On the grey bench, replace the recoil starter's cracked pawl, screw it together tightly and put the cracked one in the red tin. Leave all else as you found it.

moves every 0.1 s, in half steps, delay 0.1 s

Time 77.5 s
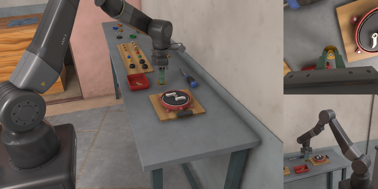C532 R516625471500600500505500400021e457507431

R530478408500474500500
R534494399500476500500
R533498403500478500500
R528500420500480498500
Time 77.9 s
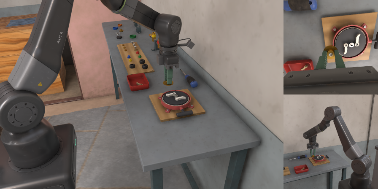C532 R522619453500600500524500403021e458502420

R519502439500484498500
R510508465
R503514488
R498510500
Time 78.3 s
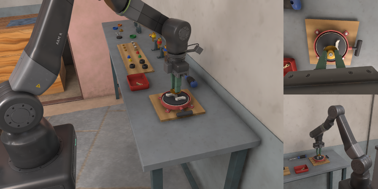C532 R527620440500600501535501406021e461501414

R498502500
hold
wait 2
R498500500500500500509
R496502499
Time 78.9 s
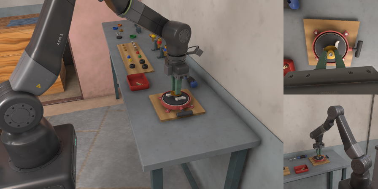C532 R527621440500600500535500406021e462502414

R498502500
R498502500
hold
R498500498
